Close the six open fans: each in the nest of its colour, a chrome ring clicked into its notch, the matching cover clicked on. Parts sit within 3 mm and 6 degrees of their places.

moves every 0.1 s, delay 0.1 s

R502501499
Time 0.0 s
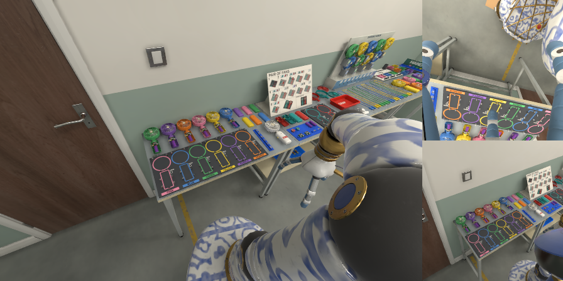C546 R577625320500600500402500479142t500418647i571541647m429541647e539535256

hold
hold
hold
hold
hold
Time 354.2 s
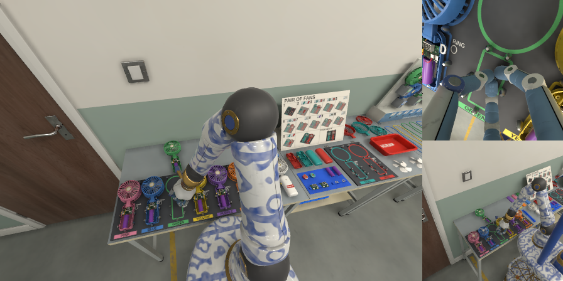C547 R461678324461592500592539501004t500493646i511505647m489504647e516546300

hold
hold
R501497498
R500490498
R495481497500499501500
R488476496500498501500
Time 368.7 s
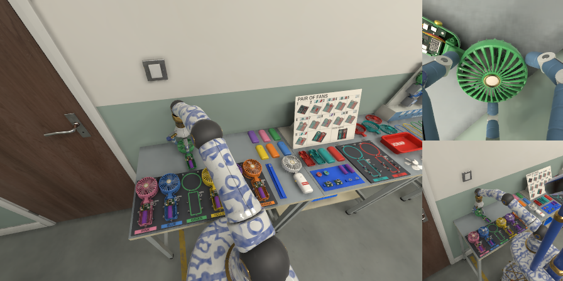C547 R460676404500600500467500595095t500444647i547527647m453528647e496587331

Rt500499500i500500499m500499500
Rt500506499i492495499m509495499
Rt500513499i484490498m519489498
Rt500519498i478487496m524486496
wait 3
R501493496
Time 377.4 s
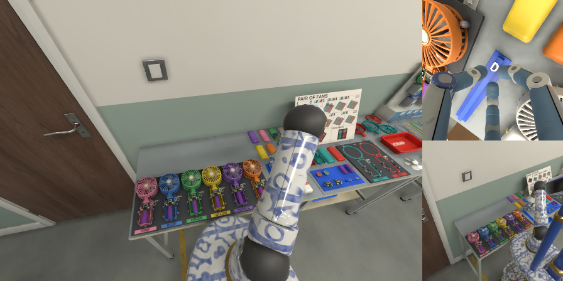C547 R578675372462592495591539512017t500483647i514508647m486508647e558568322

R495501499
R495502499
R495502499
R495503499
R497504499
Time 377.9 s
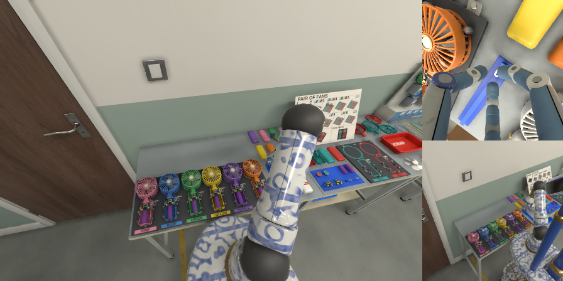C547 R575675372462592495591539512017t500483647i514508647m486508647e556568322

R499505499
R500505499
hold
R500502498
R500502498
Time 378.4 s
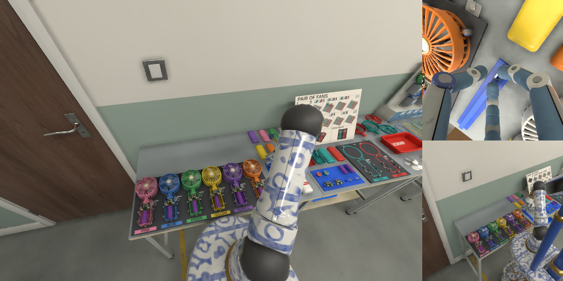C547 R574677372462592495591539512017t500483647i514508647m486508647e556569323

hold
R500502499
hold
hold
R500502498
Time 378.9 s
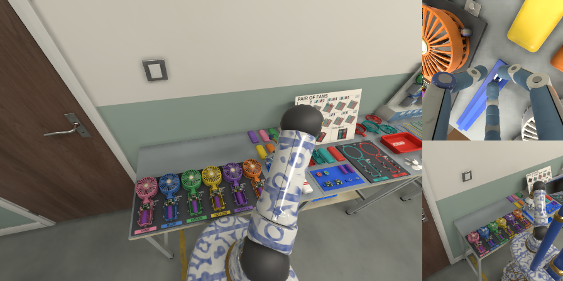C547 R574678372462592495591539512017t500483647i514508647m486508647e556569323

hold
hold
R500501499
R500502499
R500502498
R500500498
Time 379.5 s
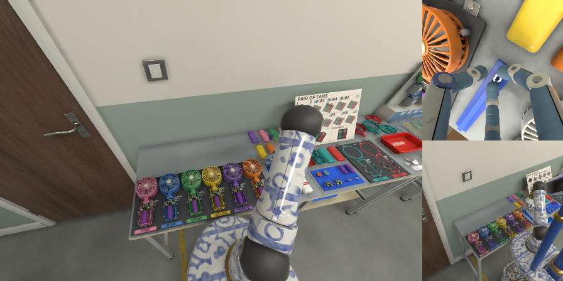C547 R574678372462592495591539512017t500483647i514507647m486508646e556569323

Ri500501500
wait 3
R500501499
hold
R501501498
Ri501500500
R501502498
hold
R500500499
hold
hold
R500501498
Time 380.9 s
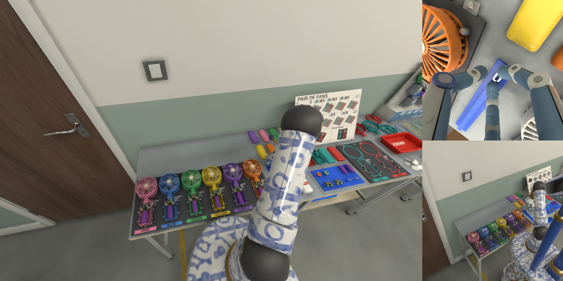C547 R574678372462592495591539512017t500483647i514508646m486508646e557569323

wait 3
Rt500504500i497499500m502499500
Rt500505500i496498500m504498500
Rt500505500i496498500
Rt500502499i498499499m501499499
Rt500503499i497499499m503498499
Ri497499499
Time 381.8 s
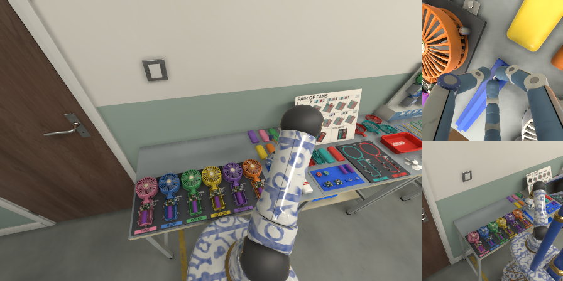C547 R574679372462592495591539512009t500488647i511506647m489506646e557569323

Rm503499499
hold
hold
hold
hold
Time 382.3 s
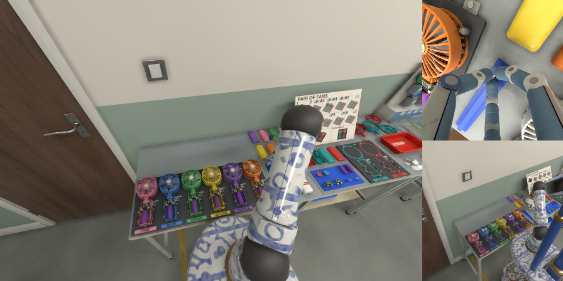C547 R574679372462592495591539512007t500490646i511506647m489505646e557569323

R500495499
R499488498
R494479495500499501500
R485474492
R471481485
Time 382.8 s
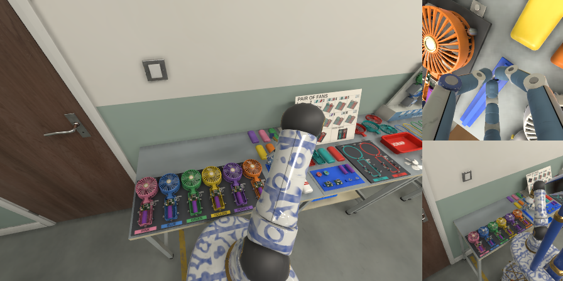C547 R573673372461592495591539513007t500491646i511506647m489505646e555566321

R458491479
R452497477500499500500
R451500476
R451501476499499501500
R451501476499499501500
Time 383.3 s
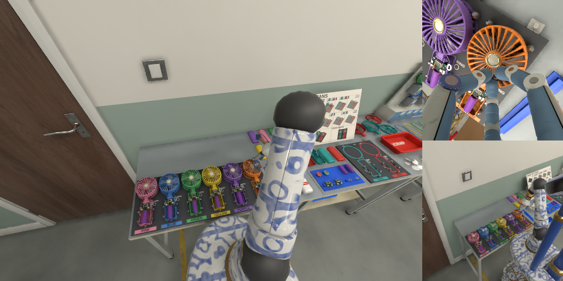C547 R551668361462592495591539514007t500491646i511506647m489505646e544553311

R451500476500498501500
R451500476
R451500476500499500500
R451500477500499500500
R451500477500499501500
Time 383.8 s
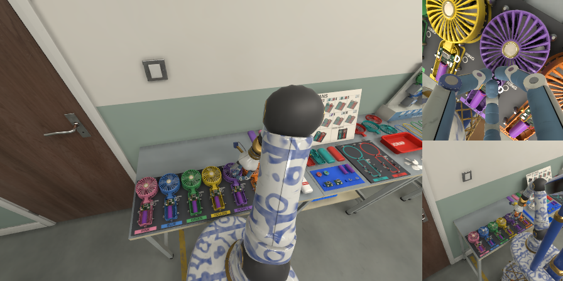C547 R524668348462592493591539516007t500491646i511506647m489505646e533545300

R452501476499499501500
R451501476499499501500
R452501477500499501500
R454502478
R460505481500499501500
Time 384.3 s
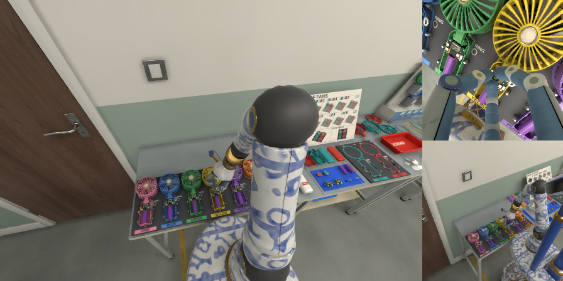C547 R500668337462592492590539517007t500491646i511506647m489505646e525541292

R475510487
R489513493
R498509498
hold
hold
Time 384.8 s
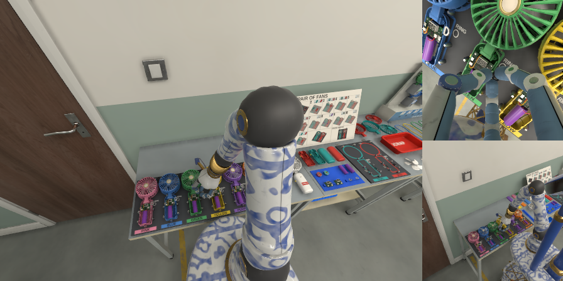C547 R486672330462592491590539518007t500491646i511506647m489505646e522542294

hold
R497503500501497500500
R495506501501495500500
R496507501
R498506500
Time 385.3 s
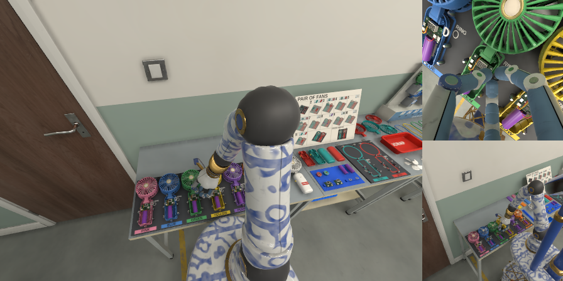C547 R485673331462592491589539522007t500491646i511506647m489505646e521543296

R498503499500500500500
R498503498
hold
hold
hold
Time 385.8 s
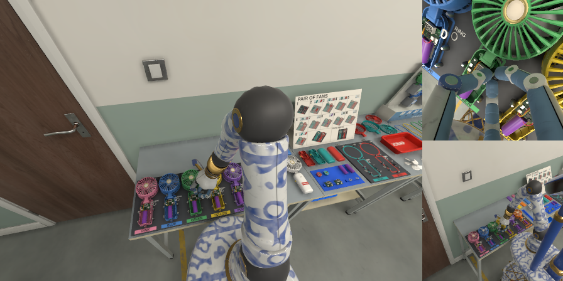C547 R483675331462592490589539522007t500491646i511506647m489505646e520544298

R500502499
hold
hold
R500501498
Rt500498500i499500499m501500499
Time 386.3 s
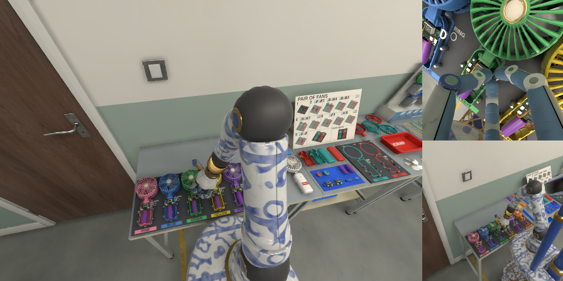C547 R483676331462592490589539522007t500491646i511506647m489505646e520544298

Rt500495501i501502500m499502500
Rt500493501i503503500m497503501
Rm497503501
hold
hold
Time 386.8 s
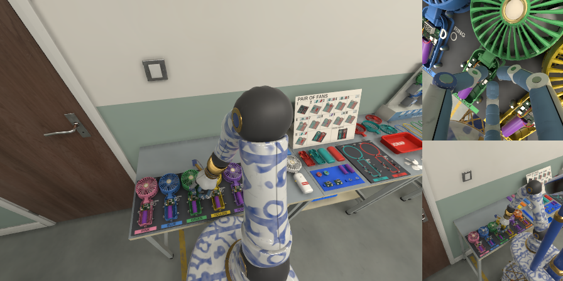C547 R483676331462592490589539522015t500484647i513508646m487508647e520544298

hold
R500500498
R500498498
R501497499
R504496501
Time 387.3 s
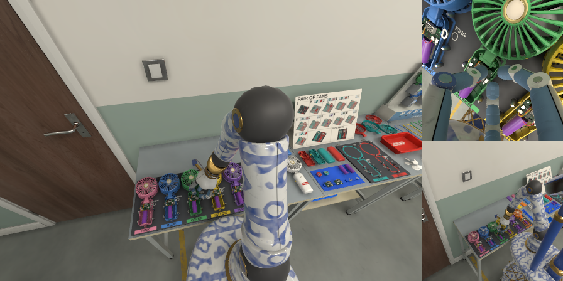C547 R483675330462592490589539522017t500483647i514508646m486508647e520544297

R506496503
R505498502
hold
hold
R505499496
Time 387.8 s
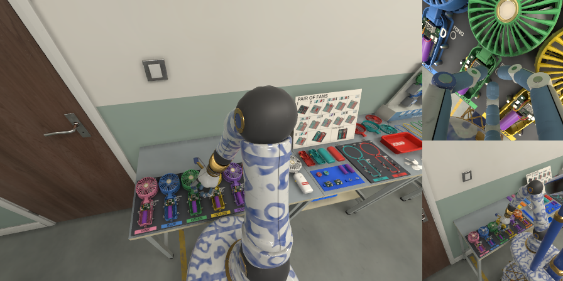C547 R485674332462592490589539522017t500483647i514508646m486508647e521543296

R510497493
R513496491
R512497491
R507499495
hold
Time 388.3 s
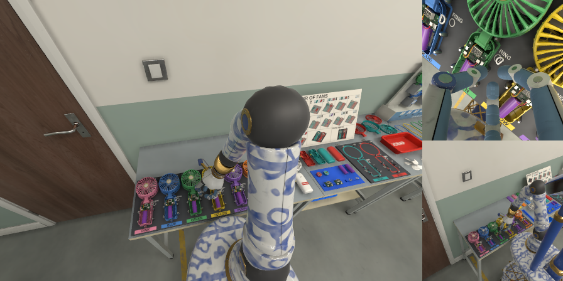C547 R490672329462592490589539522017t500483647i514508646m486508647e523542293

R501501498
hold
hold
hold
R500493499
R500485499
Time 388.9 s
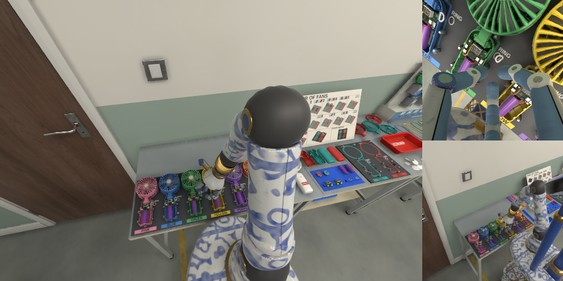C547 R491672329462592490589539522017t500483647i514508646m486508647e523541293

R500482498
R500483498500500499500
R499489499502500493500
R498495499503500486500
R498498499504500483500
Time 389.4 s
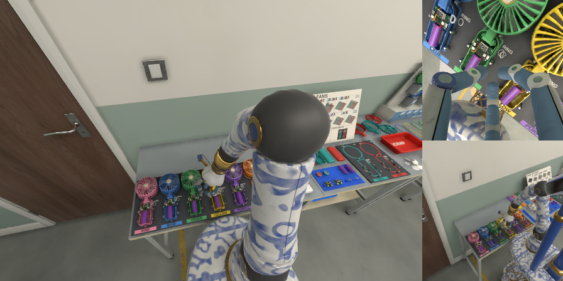C547 R491664329466594491591535523017t500483647i514508646m486509647e524538283

R498499499505500483500
R498499498505500483500
R498499498504501484500
R499499499503501490500
hold
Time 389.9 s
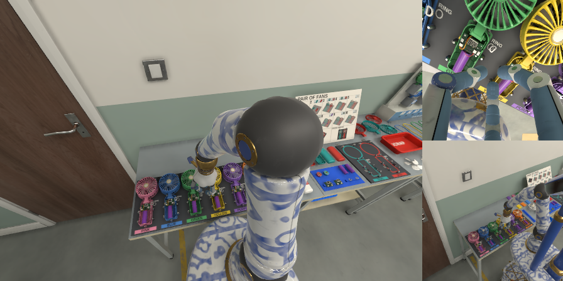C547 R491663329497600499597504525017t500483647i514508646m486509647e518537278

hold
hold
R495501504
R491501509
R487501513500496499500
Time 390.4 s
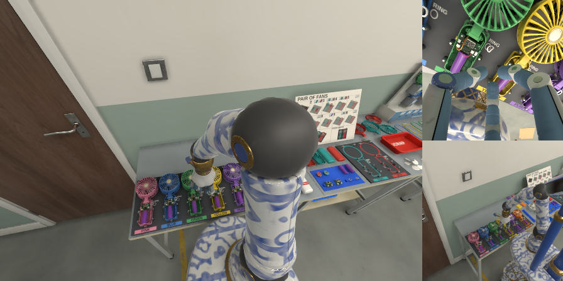C547 R490663330499600500597501524017t500483647i514508646m486509647e517538279

R487500514500492499500t500498500i502501500m498501500
R489500511500487500500t500492500i507504500m493504500
R493501507500484501500t500487500i512507500m488506500
R495501505501483500500t500483500i515509500m485508500
R495500505501482500500t500482500i517510500m483509500
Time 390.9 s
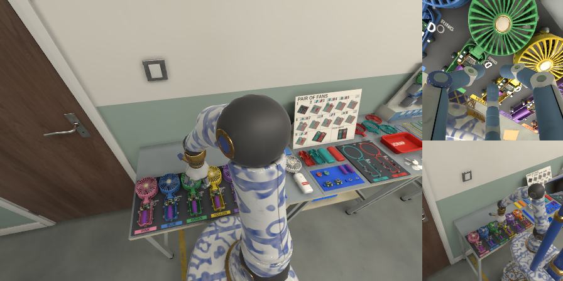C547 R484663336500600499591500541029t500477647i519511646m481511647e513540284

R495500504500482500500t500482500i517510500m483510500
R496501504500483500500t500482500i517510500m483510500
R496501504500483500500t500482500i517510500m483510500
R496501503500482500500t500484500i515508500m485509500
R496500503500482500500
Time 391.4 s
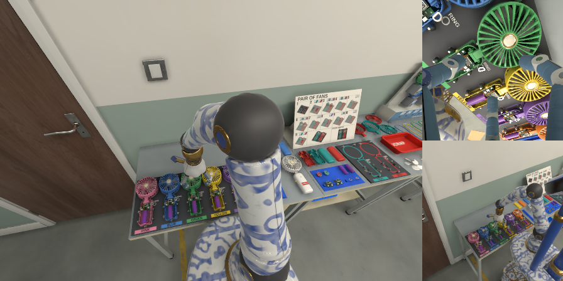C547 R481663339500600500573500569084t500449647i543525647m457525647e512541287

R496500503500483500500m495503499
R496501503500483500500
R497501503501483500500i501501500
R496501504501482500500
R496501504500483500500
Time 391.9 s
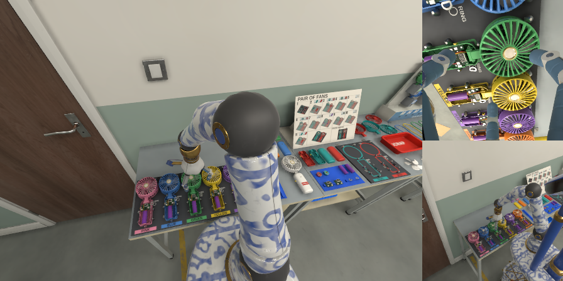C547 R479664342500600500546500589106t500439647i553530647m447530647e512542289

R496501504500483500500
R496501504500482500500
R496502503500482499500
R496502503500483499500
R495502504500483500500
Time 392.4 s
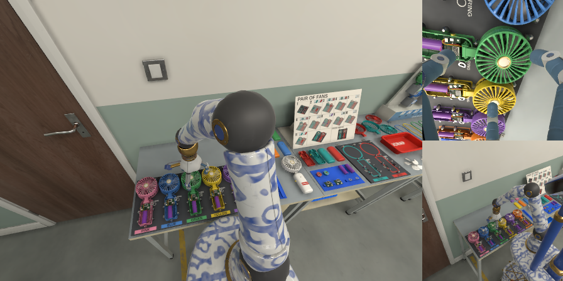C547 R476664344500600500513500599106t500439647i553531647m447530646e512543293

R495503504500483500500
R497505503500484500500
R498506502500485500500
R499504500500491500500
hold
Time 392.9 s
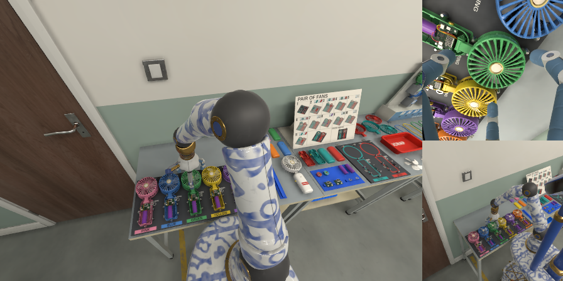C547 R474666347501600499482501598106t500439647i553531647m447530646e511545297

hold
R500505501
R499509503501500500500
R499513502
R500515501
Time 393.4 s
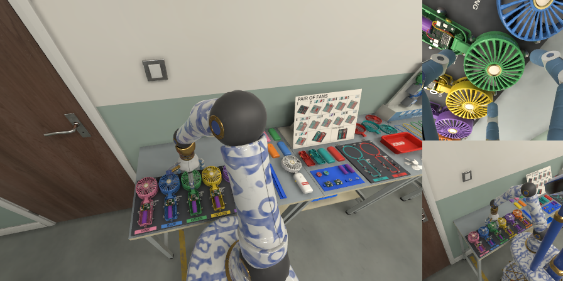C547 R474668348501600500480500598106t500439647i553531647m447530646e510546298

R500513500
R500510499
R500506498
hold
hold
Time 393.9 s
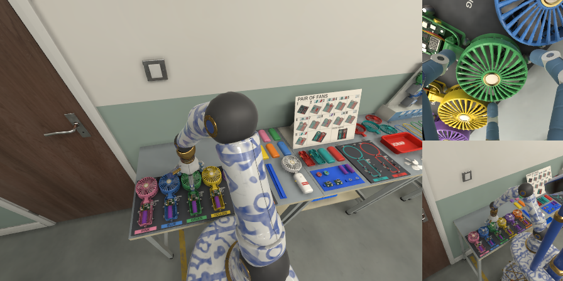C547 R474674348501600500480500598106t500439647i553531647m447530646e508549302

Rt500503500i498499500m503498500
Rt500505500i496498500m505497500
hold
Ri496498500m505497501
Ri496498500m505497500
Rt500501500i496497500
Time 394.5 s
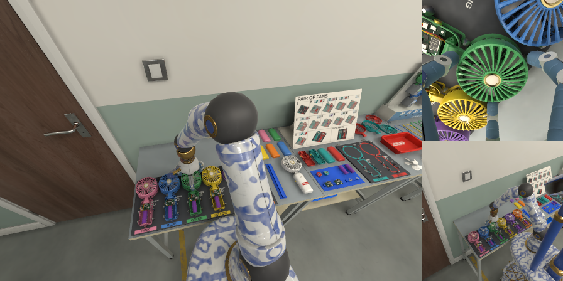C547 R474674348500600500480500598096t500443647i549529647m452527647e508549302

Rt500502500i496497500m504498500
Rt500499500i501500500m499500500
Rt500506500i492496500m508495500
Rt500513499i483491498m517490498
Rt500519498i476487496m524486495
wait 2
Rm522488496
hold
R500499499
R500493499
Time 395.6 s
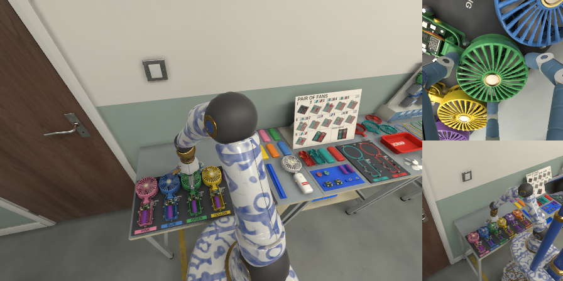C547 R474674348500600500480500598090t500445647i546527647m456525647e508549302

R501485500
R501473505
R501467513
R501473530
R502484545
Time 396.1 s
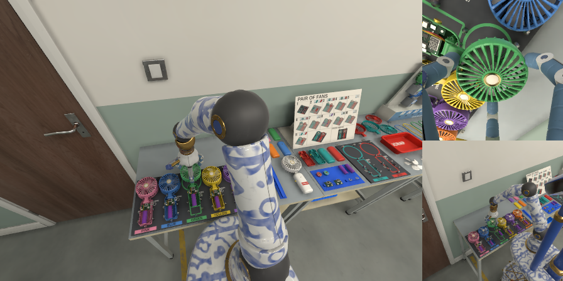C547 R474662354500600500480500598090t500445647i546527647m456525647e511546298

R502494552
R503499554
R503501554
R502501553501499500500
R502501553
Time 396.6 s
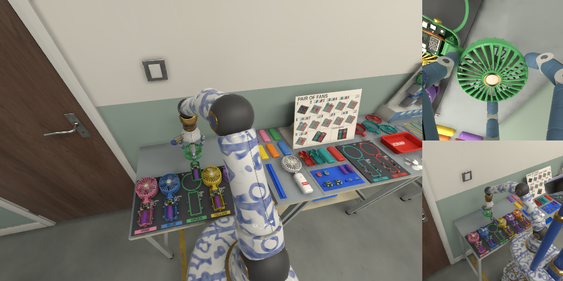C547 R474659383500600499480501598090t500445647i546527647m456525647e510556313

R502504551
R502516544501500500500
R501528534
R501532518
R501531505
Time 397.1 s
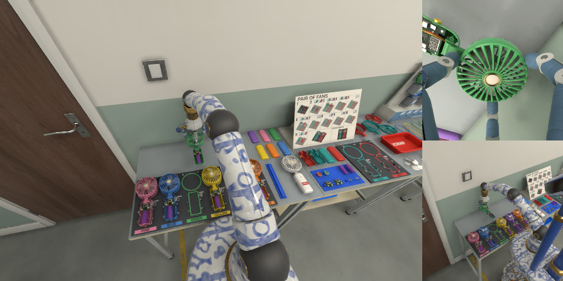C547 R475667407500600499479501598089t500446647i546527647m456525647e507578330

R500522498
R500515497t500512499i483490498m517491498
R501508497t500504500i494497500m506497500
Rt500499500i501500500m499500500
Rt500499500i501501500m499501500
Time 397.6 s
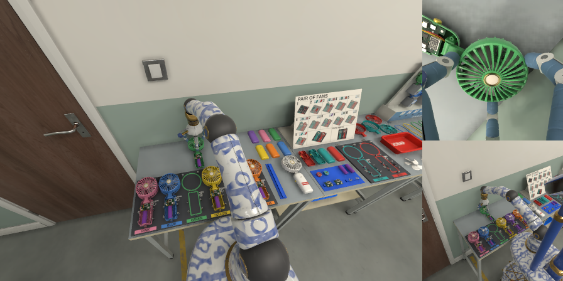C547 R475676408500600500479500598091t500445647i546527647m455526647e506584333

R500500497t500498500i501501500m499501500
Rt500498500i502501500m498501500
Rt500495500i505503500m494503500
Rt500496500m494504500
Rt500498500i503502500m495503500
Ri501500500m498501500
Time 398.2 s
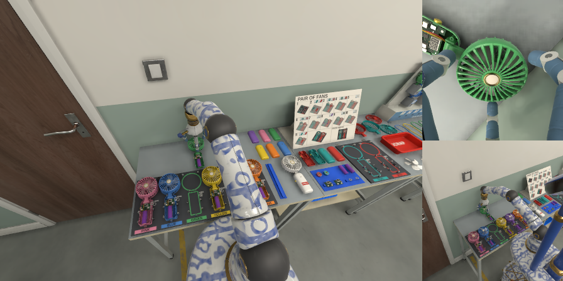C547 R475676408500600500479500598104t500439647i552530647m449529647e506584333

Rt500501500
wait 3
R501495497
R501488497
R501481497
R501476497
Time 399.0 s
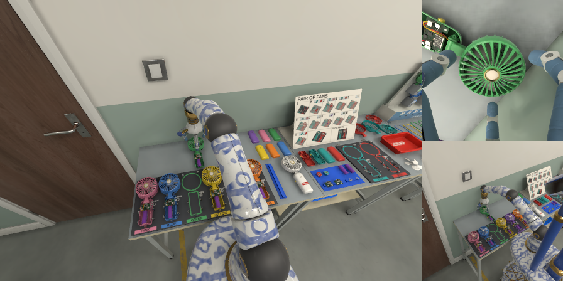C547 R475672408500600500479500598104t500440647i552530647m448530647e506583333

R501479497
R501486497
R501493497
hold
hold
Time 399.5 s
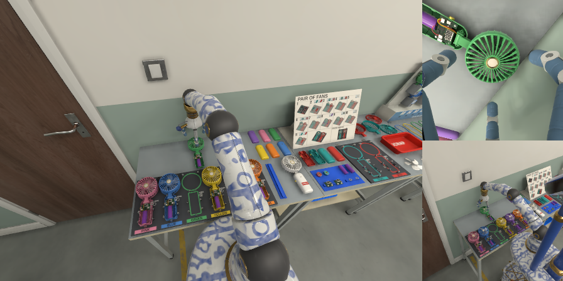C547 R475664408500600500479500598104t500440647i552530647m448530647e507580331

hold
R502501490t500505500i495497500m504498500
R504501483t500511500i490495500m509495500
R505500476t500511500i490494500m510495500
R505500473500501500500t500508500i490494500m510494500
R506500470499507501500t500505500i490494500m510494500
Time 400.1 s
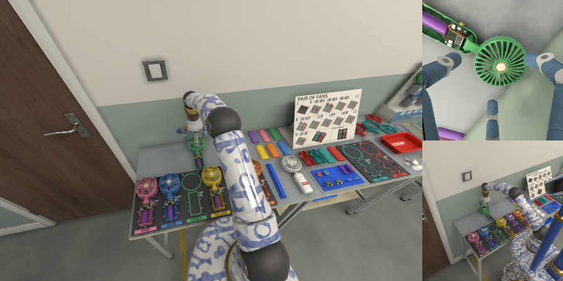C547 R476664402500600500479500598087t500449647i545526647m455526647e508573328

R507501470497513502500i490494500m510494500
R506501471497517503500t500507500i489494500m511494500
R505501472497518503500t500512500i489494500m511494500
R506500472497518503500t500512500i489494500m511494500
R506500474496518503500t500512500i489494500m511494500
